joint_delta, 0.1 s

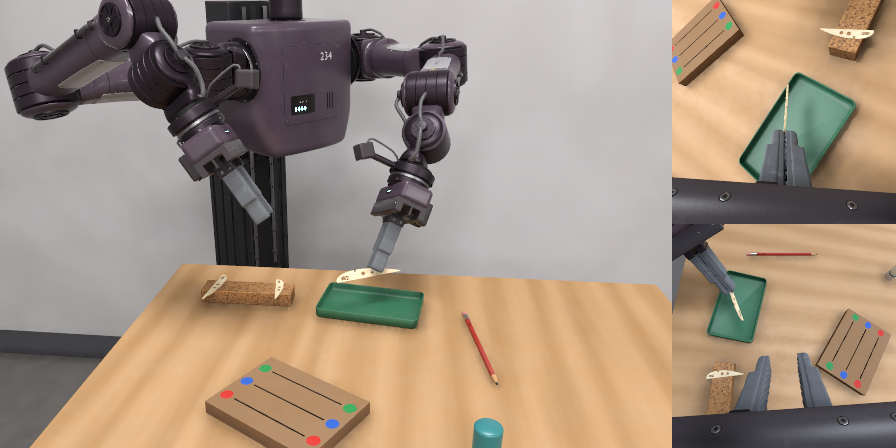R joints 84 93 -63 103 -76 16 -122, 488 -435 181, 50 29 -81, 69 -71 17, 26. L joints 92 -12 -95 51 -51 17 -145, 549 -266 71, 6 -60 -80, -81 44 -39, 1. Torso joints 643. Camera 1073 -887 442, -66 66 -36, 71 70 0

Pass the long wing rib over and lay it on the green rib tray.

R500499500499500499499500 L499499500500501499500501
